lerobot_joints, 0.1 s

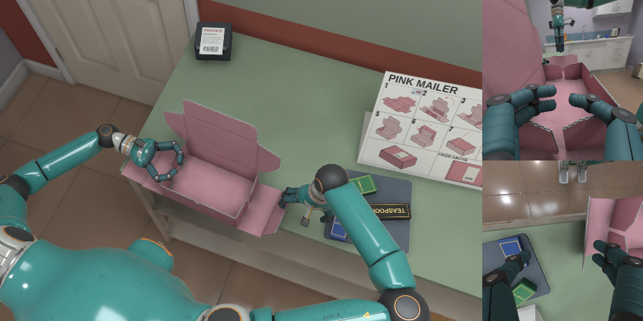R joints 77 86 -62 113 99 -76 -43, 437 -293 113, 1 16 -99, 4 99 16, 96, tips 0 -58 146, 12 54 147, -12 54 146. L joints 41 50 -34 89 140 -60 -10, 449 77 83, -5 -99 -11, -99 6 -13, 16, tips 0 17 129, 12 -16 130, -12 -16 131. Torso joints 448. Base. Camera 10 -302 1232, 41 17 -90, 35 -94 -2
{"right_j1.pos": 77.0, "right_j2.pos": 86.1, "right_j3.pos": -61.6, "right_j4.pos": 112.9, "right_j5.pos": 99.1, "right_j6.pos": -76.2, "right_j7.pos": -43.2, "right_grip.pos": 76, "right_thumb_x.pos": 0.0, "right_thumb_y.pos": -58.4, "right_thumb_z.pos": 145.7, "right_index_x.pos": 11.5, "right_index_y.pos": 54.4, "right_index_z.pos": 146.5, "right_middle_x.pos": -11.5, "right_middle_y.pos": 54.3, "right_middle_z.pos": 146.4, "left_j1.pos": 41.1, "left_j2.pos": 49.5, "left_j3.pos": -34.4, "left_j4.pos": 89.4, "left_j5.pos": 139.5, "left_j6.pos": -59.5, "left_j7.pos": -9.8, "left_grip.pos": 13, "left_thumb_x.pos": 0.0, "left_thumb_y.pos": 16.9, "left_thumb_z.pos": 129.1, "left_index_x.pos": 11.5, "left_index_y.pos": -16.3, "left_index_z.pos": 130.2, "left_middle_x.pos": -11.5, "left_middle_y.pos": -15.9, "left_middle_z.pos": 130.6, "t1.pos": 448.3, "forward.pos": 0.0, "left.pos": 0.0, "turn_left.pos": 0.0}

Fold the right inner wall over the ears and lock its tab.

{"right_j1.pos": 76.0, "right_j2.pos": 87.1, "right_j3.pos": -61.4, "right_j4.pos": 113.3, "right_j5.pos": 100.1, "right_j6.pos": -75.1, "right_j7.pos": -43.2, "right_grip.pos": 63, "right_thumb_x.pos": 0.0, "right_thumb_y.pos": -52.4, "right_thumb_z.pos": 145.7, "right_index_x.pos": 11.5, "right_index_y.pos": 42.4, "right_index_z.pos": 146.5, "right_middle_x.pos": -11.5, "right_middle_y.pos": 41.3, "right_middle_z.pos": 146.4, "left_j1.pos": 40.2, "left_j2.pos": 48.4, "left_j3.pos": -34.3, "left_j4.pos": 87.8, "left_j5.pos": 139.6, "left_j6.pos": -60.4, "left_j7.pos": -11.9, "left_grip.pos": 14, "left_thumb_x.pos": 0.0, "left_thumb_y.pos": 19.1, "left_thumb_z.pos": 129.6, "left_index_x.pos": 11.5, "left_index_y.pos": -16.4, "left_index_z.pos": 130.2, "left_middle_x.pos": -11.5, "left_middle_y.pos": -16.5, "left_middle_z.pos": 131.0, "t1.pos": 447.4, "forward.pos": 0.1, "left.pos": -0.2, "turn_left.pos": 0.0}
